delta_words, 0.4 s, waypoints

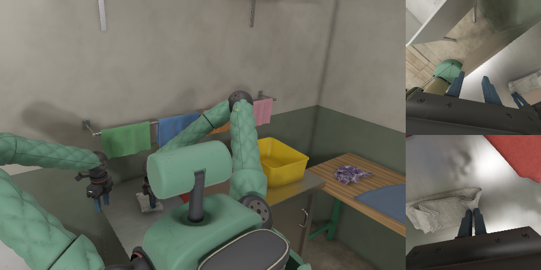R -220 908 1220, 0 100 0, 49 0 -87, 7. L -397 787 1043, 0 100 0, 33 0 95, 40. Base. Camera 948, 1 40 92, 100 -3 0

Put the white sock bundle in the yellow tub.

R left 24 up 48 away 48 tipaway 2 ccw 1 open 1 L near 1 B500500500
